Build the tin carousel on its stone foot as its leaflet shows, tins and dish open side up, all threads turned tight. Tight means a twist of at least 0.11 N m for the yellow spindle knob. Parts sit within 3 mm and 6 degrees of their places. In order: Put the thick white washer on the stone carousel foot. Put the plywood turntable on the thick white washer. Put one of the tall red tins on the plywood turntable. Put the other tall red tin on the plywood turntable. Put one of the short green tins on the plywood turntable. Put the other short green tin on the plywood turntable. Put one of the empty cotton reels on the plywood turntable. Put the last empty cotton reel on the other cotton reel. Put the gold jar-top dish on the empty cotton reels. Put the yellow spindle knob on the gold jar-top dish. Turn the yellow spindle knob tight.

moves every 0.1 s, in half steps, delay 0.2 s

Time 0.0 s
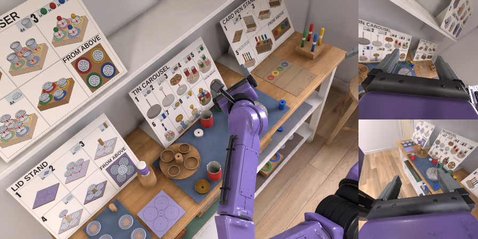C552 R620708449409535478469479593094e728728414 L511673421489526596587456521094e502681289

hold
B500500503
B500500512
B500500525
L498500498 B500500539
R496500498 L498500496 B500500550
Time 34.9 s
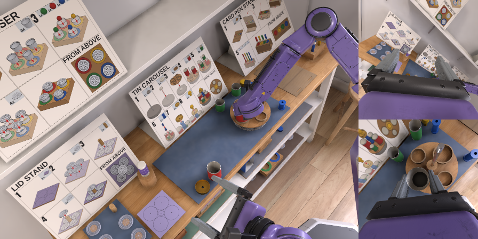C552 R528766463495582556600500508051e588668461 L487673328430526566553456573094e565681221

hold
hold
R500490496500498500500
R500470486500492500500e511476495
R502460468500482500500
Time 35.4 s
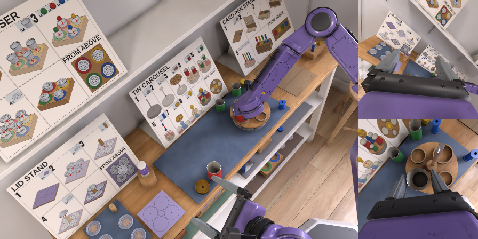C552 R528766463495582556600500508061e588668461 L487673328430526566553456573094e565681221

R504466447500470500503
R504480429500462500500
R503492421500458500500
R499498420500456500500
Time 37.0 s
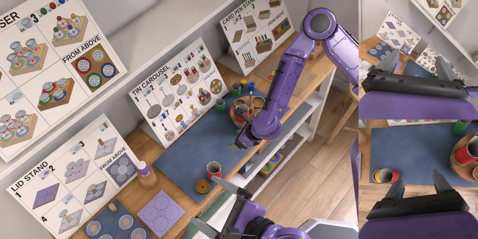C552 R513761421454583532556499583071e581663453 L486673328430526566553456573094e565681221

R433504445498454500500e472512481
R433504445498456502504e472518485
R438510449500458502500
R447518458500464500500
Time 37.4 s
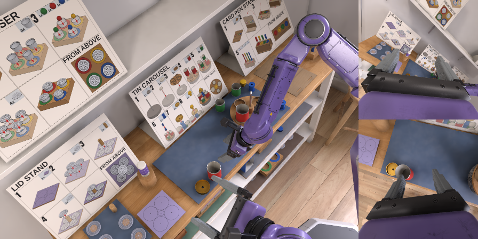C552 R502762412447583518531499595071e576664449 L487673328430526566553456573094e565681221

R462530470498474500500
R478530484498486500500
R491522495
hold
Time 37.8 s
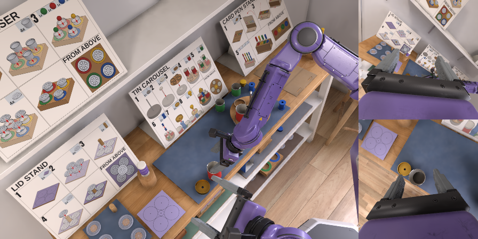C552 R492765404445583506509499600075e571668446 L487673328430526566553456573094e565681221

hold
hold
R500500500
R500510500
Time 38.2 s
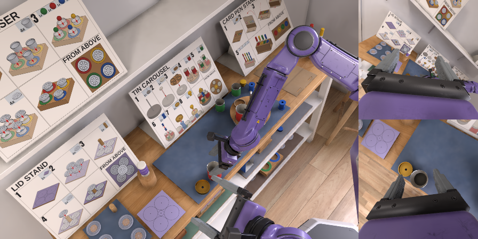C552 R491767403444583504507500600075e570670446 L487673328430526566553456573094e565681221

R500530500
R500546500
R500554500
R498544500
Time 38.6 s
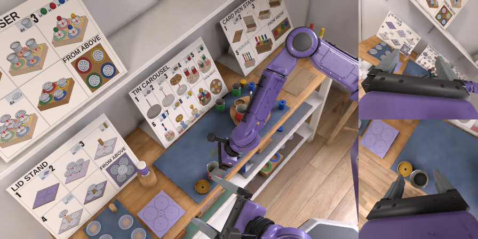C552 R491770403444583504507500600075e569671446 L487673328430526566553456573094e565681221

hold
hold
hold
hold
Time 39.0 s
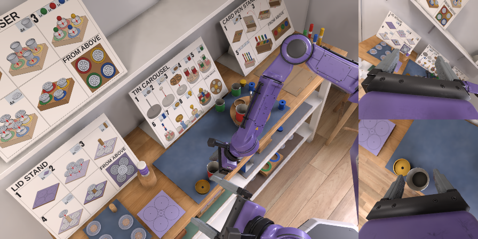C552 R491777403444583504507500600075e566677446 L486673328430526566553456573094e565681221

R500500500500500500469
hold
hold
hold
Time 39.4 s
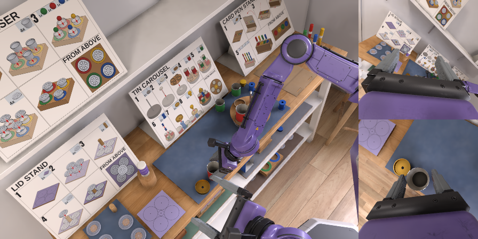C552 R491777403444583504507500600053e566677446 L487673328430526566553456573094e565681221

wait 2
R503476508500498500490
R504450522
R508426549500496500500
R513420577500494500500
R517420597500492500500
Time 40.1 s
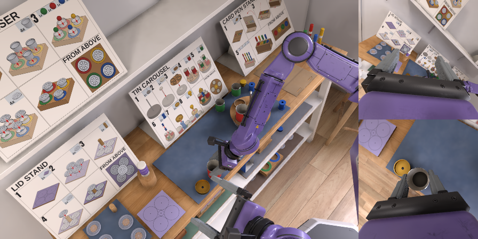C552 R491774404444583504506500600051e568674447 L486673328430526566553456573094e565681221

R518422607500490500500e593458554
R518424611500490500500
R518424611500490500500
R518424611500490500500
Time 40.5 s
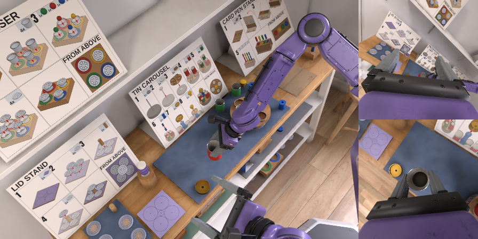C552 R493760419444583501502500600051e582667456 L487673328430526567553456573094e565681221

R518424611500490498500
R520426610500490498500
R524426610500490498500
R532428609500490500500
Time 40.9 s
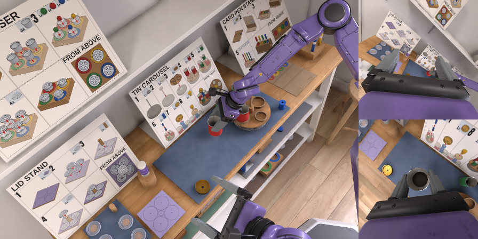C552 R497747438444583497496500600051e599665465 L487673328430526567553456573094e565681221

R538428608502490500500
R550432605502488500500
R561434600502488498500e580566527
R578444590500488498500e584608531
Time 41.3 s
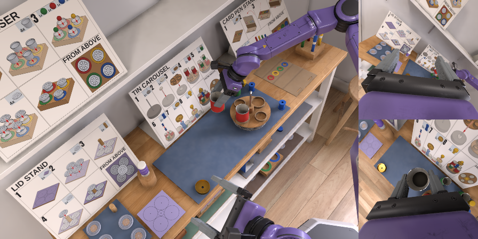C552 R502734457444583494490500599051e614670471 L486673328430526567553456573094e565681221

R595454578500488498500e578648528
R611472558500488498500e572676514
R621492539500490498500e566676493
R623522524500492498500e568644476
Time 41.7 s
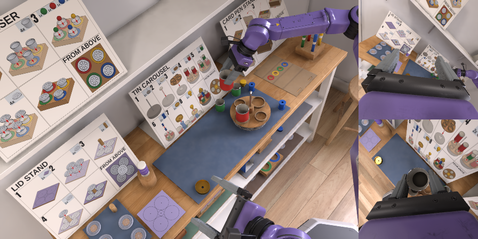C552 R514723472444582490482500598051e628687477 L487673328430526567553456573094e565681221

R617546517500494496500e577606465
R598574513502494496500
R576592512
R551608508
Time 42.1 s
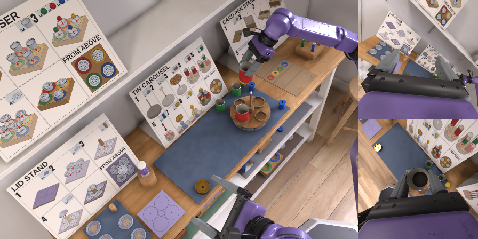C552 R534725477444582486476500597051e640715474 L487673328430526566553456573094e565681221

R533614504500498498500
R516614502
R508608501
R504592500
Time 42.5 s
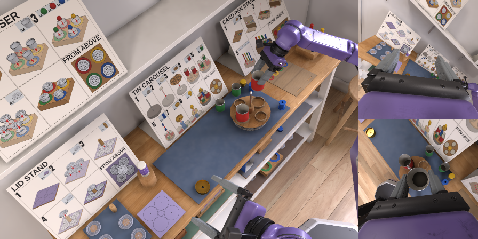C552 R545742479446583486474500597051e651726467 L487673328430526566553456573094e565681221

R502572500
R502544500
hold
hold
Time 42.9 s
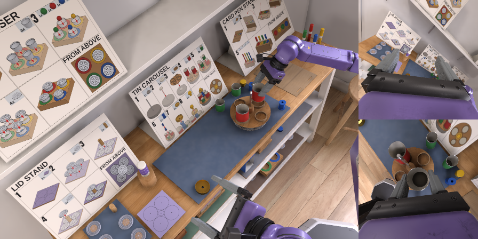C552 R546759479446583485473500596051e654731463 L487673328430526566553456573094e565681221

hold
hold
R500502498
R498506498
R498510498
